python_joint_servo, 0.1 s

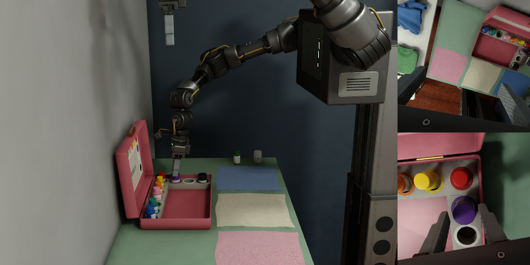R joints 72 19 -107 69 -56 -15 137, 594 -187 70, 17 2 -99, 4 -100 -1, 44. L joints 139 7 -142 64 -80 61 129, 587 237 617, 0 0 -100, 0 -100 0, 110. Torso joints 938. Camera 575 1427 723, -5 -95 -30, -100 6 -2
right.servo_j([1.253, 0.328, -1.860, 1.197, -0.973, -0.263, 2.383])
right.gripper.move(0.044)
left.servo_j([2.432, 0.122, -2.478, 1.118, -1.400, 1.069, 2.243])
left.gripper.move(0.110)
torso.move(0.938)

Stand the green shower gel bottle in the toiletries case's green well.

right.servo_j([1.280, 0.381, -1.854, 1.301, -1.002, -0.284, 2.426])
left.servo_j([2.432, 0.122, -2.475, 1.120, -1.401, 1.067, 2.245])
